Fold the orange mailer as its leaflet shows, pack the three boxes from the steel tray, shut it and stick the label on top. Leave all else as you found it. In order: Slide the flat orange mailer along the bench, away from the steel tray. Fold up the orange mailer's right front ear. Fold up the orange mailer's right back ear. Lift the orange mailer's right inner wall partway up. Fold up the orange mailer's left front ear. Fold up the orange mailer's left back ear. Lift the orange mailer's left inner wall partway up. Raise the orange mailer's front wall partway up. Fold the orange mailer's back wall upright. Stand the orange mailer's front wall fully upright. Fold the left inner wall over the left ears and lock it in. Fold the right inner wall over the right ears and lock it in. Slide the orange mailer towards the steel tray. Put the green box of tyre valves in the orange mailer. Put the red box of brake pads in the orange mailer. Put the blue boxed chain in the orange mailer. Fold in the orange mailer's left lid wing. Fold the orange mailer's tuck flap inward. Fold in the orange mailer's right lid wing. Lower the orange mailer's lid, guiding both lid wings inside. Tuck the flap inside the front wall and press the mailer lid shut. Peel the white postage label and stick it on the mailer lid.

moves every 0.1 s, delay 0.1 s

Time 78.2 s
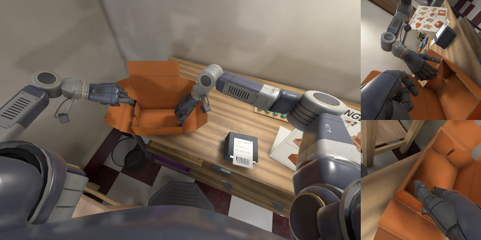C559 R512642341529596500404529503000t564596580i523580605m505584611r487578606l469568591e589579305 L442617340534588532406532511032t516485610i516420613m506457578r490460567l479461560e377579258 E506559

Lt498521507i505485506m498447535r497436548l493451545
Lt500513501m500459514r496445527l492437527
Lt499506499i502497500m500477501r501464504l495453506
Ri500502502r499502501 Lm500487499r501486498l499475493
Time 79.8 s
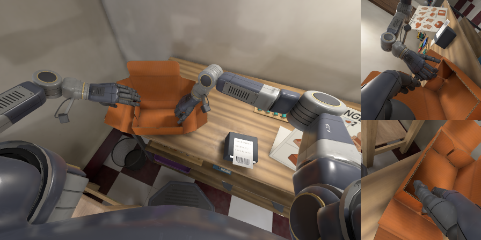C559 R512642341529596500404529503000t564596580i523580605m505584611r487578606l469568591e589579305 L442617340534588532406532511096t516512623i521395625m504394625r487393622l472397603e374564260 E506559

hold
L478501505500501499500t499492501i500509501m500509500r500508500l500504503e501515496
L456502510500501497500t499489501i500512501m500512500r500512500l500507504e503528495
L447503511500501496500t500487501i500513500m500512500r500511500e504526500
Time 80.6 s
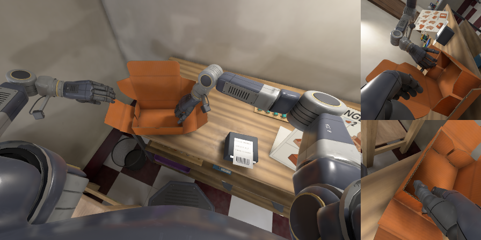C559 R512642341529596500404529503000t564596580i523580605m505584611r487579606l469568591e589579305 L416619345540586532408538513067t515495624i521413625m504412625r488410622l472407608e376576262 E506559

L473525506500502496500t500498500i500501500m500501500e508510526
Ri500501502 L487538504500502495500t501485499i500509500m500507500e511516525
L499545502500502495500t500506500i500498500m500502500e514522523
L513532500500501497500
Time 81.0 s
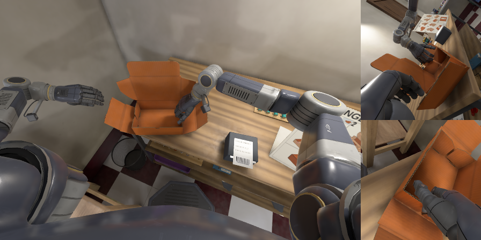C559 R512642341529596500404529503000t564596580i523580605m505584611r487578606l469568591e589579305 L403630348547583530412544516052t515484624i521419625m504416625r488416622l472415609e380581272 E506559

L523513500500501499500
L529500499
Rr499502502 L532493499500499501500e497501488
L532487499500499502500e495497487
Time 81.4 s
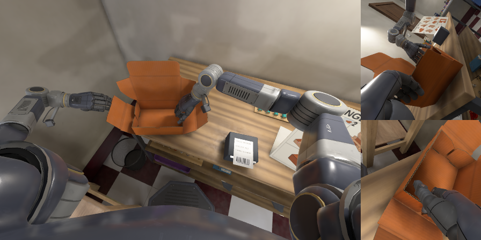C559 R512642341529596500404529503000t564596580i523580605m505584611r487578606l469568591e589579304 L411638348550581530414547518057t515489624i521418625m504417625r488416622l472415609e382587272 E506559

Ri500502500 L531485498500499503500e495495489
Rr498502501 L531487498500498504500e495494490
Ri501502500 L533489499500498505500
L534493499500498505500
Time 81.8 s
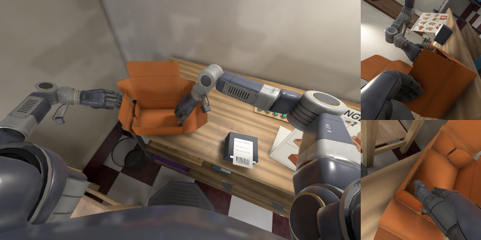C559 R512642341529596500404529503000t564596580i523581605m505584611r487578606l469568591e589579305 L425633348546584530411543515057t515489624i521418625m504417625r488416622l472415609e380585267 E506559

Ri501501501 L534497499500498504500
L533503499500499503500e501501503
L531508499500500501500e503504506
Rr499503501 L526516500501502495500i501496500e508515507
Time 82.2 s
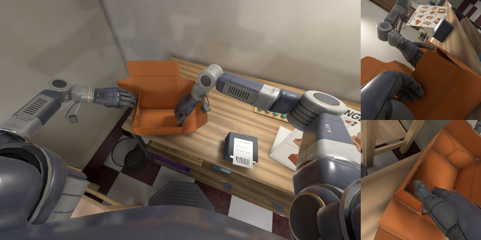C559 R512642341529596500404529503000t564596580i523581605m505584611r486578606l469568591e589579305 L439632348539587531408537513055t515489624i521420625m504417625r488416622l472415609e380584266 E506559

L521523500501503492500t500499500i501496500m500501500r500501500l500501500
L514520499500500500500i501496500
Rr500502501 L509512497500497510500
L507508495500495514500
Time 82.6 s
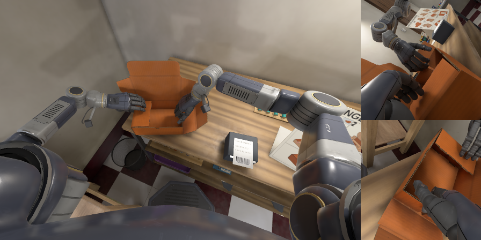C559 R512642341529596500404529503000t564596580i523580605m505584611r486578606l469568591e589579305 L448640348544584531410541515056t515489624i521417625m504417625r488417622l472416609e383591268 E506559

L506508495500495514500t500496500i500504501m500504500r500504500l500506500
L504508498499495514500t500499500i500501500m500505500r500505500e493479508
L502509500498495513500m500505500r500505500e495476515
L500510501498496513500t500499500i500501500m501500500r500505500
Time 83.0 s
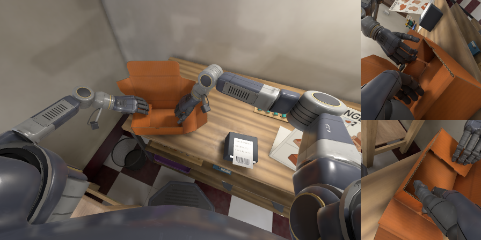C559 R512642341529596500404529503000t564596580i523580605m505584611r487578606l469568591e589579305 L449643347523592532403522507053t515488624i521418625m504421625r488420622l472420609e380583269 E506559

L500510502498496513500t500492500i500505500m500500499
Rr499502502 L500507502498496511500l500501500
L500505501498497510500t500493500i500505500m500502500r500502500l500502500
L500505501498498509500t500494499i500505500m500503500r500503500l500503500
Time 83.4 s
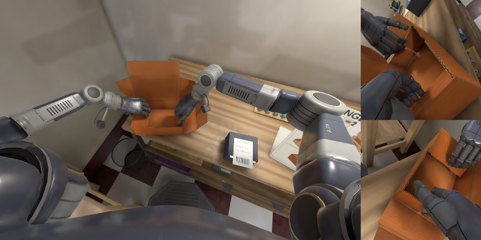C559 R512642341529596500404529503000t564596580i523580605m505584611r487578606l469568591e589579305 L448648347504595530400504501047t515483624i521420625m504422625r488424622l472422609e379573276 E506559

L500505501498498509500i500505500l500503500
L500505501498497509500t501495499i500505500m500503500r500503500l500503500e506478520
L500505500498497508500t501495500i500505500m500503500l501503500e507480519
L498504500499499503500t501494500i500505500m500503500r500502500e503494507
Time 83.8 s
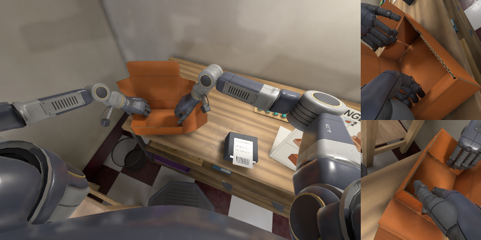C559 R512642341529596500404529503000t564596580i523580605m505584611r487578606l469568591e589579305 L448650348489596527401490497040t515479624i521424625m504425625r488427622l472425609e381564284 E506559

L496502500500501498500t501493499i500505499m500503500r500503500l500503500
Rr499502501 Lt500492499i500506499m500504500r500503500l500503500
L499500499t500492499i500507499m500504500r500503500l500503500
Ri500501502 Lt500492498i500508499m500504499r500503500
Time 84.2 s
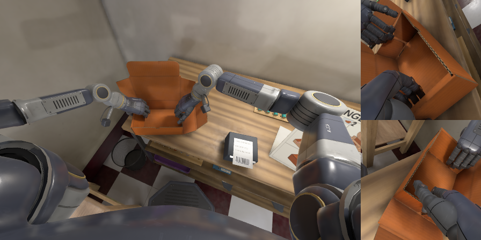C559 R512642341529596500404529503000t564596580i523580605m505584611r487578606l469568591e589579305 L446651348488596526401489497031t516474623i521427625m504428625r488431622l472429609e381564285 E506559

Lt501491498i499508499m500505499r500503500l500503500
Lt501489497i499508498r500503500
L500500499500501497500t501488497m500504500l500503500
Ri501502501 L497500499500503490500t501486497i500507499m500503500r500502500
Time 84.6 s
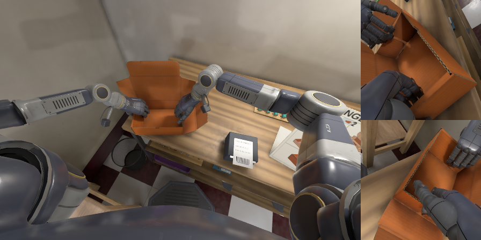C559 R512642341529596500404529503000t564596580i523580605m505584611r487578606l469568591e589579305 L446651348488596526401489497024t515472623i521432625m504433624r488434622l472432609e381564285 E506559

L496499499500504486500t501486496m500504499l500502500
L495499499500504485500t501486496i500509498m500505498r500502500
Rr499503501 L496500499500503488500t502485496i500511497m500507498r500503499l500502500
Ri501502500 Lt502485496i500512497m500507498r500505498
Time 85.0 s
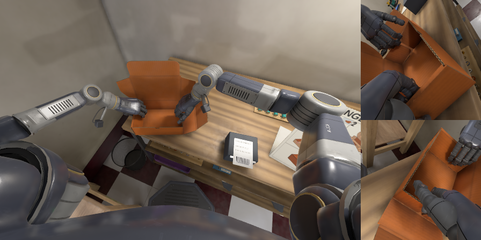C559 R512642341529596500404529503000t564596580i523580605m505584611r487578606l469568591e589579305 L445651347507596526400507502020t515468623i521432625m504434625r488435622l472434609e380577275 E506559

Li500513497m500508498
Ri500502500 L500500500500500500500t502483494i500514496m500508497l500502500
Rr499502501 Lt502481494m501509497
Lt502480493i499515496
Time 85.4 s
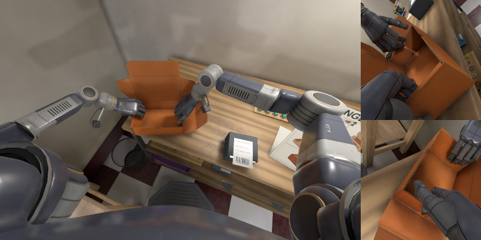C559 R512642341529596500404529503000t564596580i523581605m505584611r487579606l469568591e589579305 L445650347512596526401512503018t515467623i521434625m504435625r487437621l472436609e380580273 E506559

Lt502483495i499512497m501507498r500503499
L503501499499498506500t500494498i500505499m500503499r500501500e499486510
L506501500499497512500t500501500i500499500m499499500r500499500l500499500
L508502500500496515500t500502500i500498500m499498500r500498500l500497500
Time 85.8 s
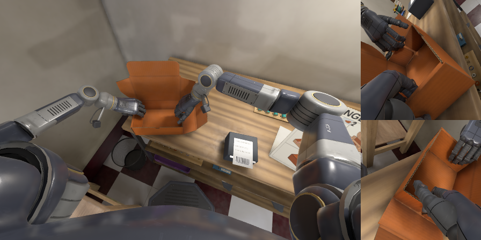C559 R512642341529596500404529503000t564596580i523581605m505584611r487579606l469568591e589579305 L445650348509596526400509502019t515468623i521434625m504435625r487437621l472437609e380577275 E506559

Rr499501501 L508502500501496515500t500502500i500496500m499496500r500496500l500495500e506463529
Ri501501501 L507500500501498510500m500497500e506472522
Ll500498500
Lt500497499
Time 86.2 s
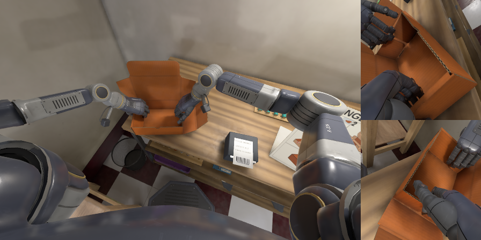C559 R512642341529596500404529503000t564596580i523581604m505584611r487578606l469568591e589579305 L447651348488596526401489497029t515474624i521430625m503431625r487434621l472433609e381563285 E506559

Rr500502501 Lt500499500m500503500r500503500l500503500
Lm500505500r500505500l500505500
Ri500501502 Lt500500501m500502500
Lt501485497i500507499m501502499r501500500l500499500
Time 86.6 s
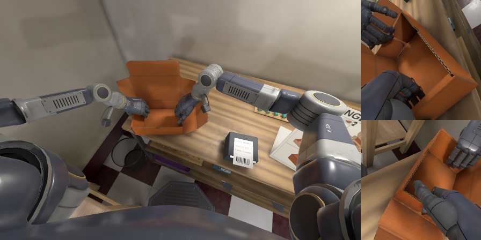C559 R512642341529596500404529503000t564596580i523580605m505584611r487578606l469568591e589579305 L447651348488596526401489497030t515476624i521429625m504432625r487435621l472435609e381563285 E506559

Lt503470490i499515496m501505498r500499500
Lt504459481i499520493m501509496
Ri501502501r499502502 L502500499499500499500t504464483
Ri501503501 L500499499499501494500t504464483i500519493m500511496r500502500l501502500
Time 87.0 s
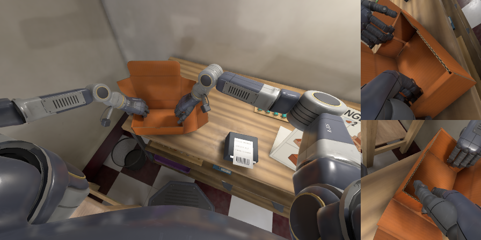C559 R512642341529596500404529503000t564596580i523580605m505584611r487578606l469568591e589579305 L447651348488596526401489497021t516469623i520434624m504434625r487436622l472434609e381563285 E506559

L498499498500503488500t504466484i500519494
L497499498500504485500t504469486m500510497
Ri500502501r499502501 L497498498500504485500t503475488i499517494m500510497r500503500l500503500
L498499499500503490500i499518493m500511496r500504500
